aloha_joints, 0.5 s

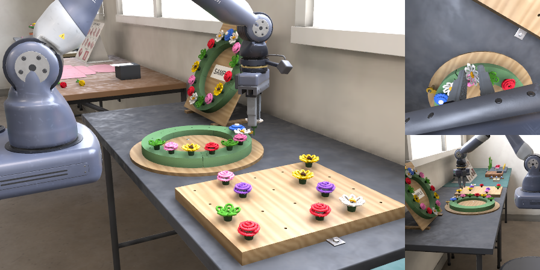R joints 10 45 80 0 54 39, 548 -83 110, 0 -1 -100, -74 -67 0, 22. Torso joints 482. Base. Camera -17 -1006 396, 40 87 -29, 91 -42 -2
[0.167, 0.792, 1.399, -0.006, 0.946, 0.674, 0.20, 0.482, 0.000, 0.000, 0.000]

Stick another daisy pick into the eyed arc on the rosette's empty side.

[-0.101, 0.813, 1.361, -0.001, 0.964, 0.939, 0.15, 0.482, 0.000, 0.000, 0.000]
